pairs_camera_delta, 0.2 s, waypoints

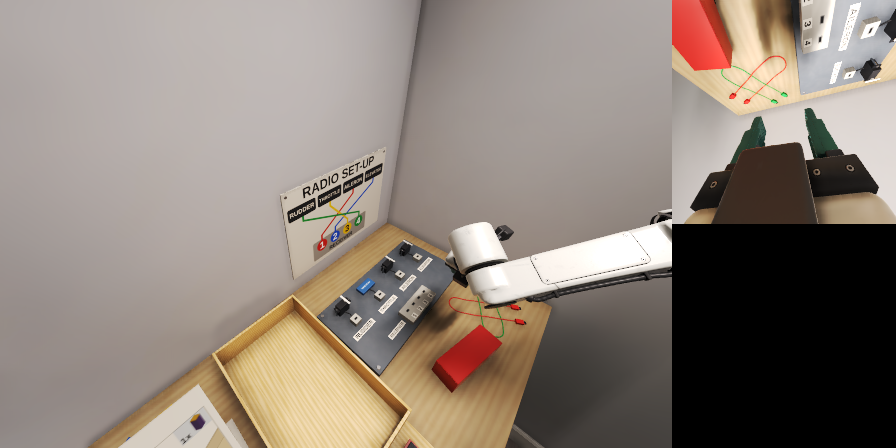R 332 128 628, 39 39 83, -69 -48 55, 57. Base. Head -45 38. Camera 655, 0 -79 -61

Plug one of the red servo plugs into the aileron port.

position x=+40 y=+22 z=+11 rotation rx=+0.0 ry=+16.4 rz=+6.4 grip=-21 | base forward=+0 left=+0 turn_left=+0.0 | head pan=+0.1 tilt=+0.1
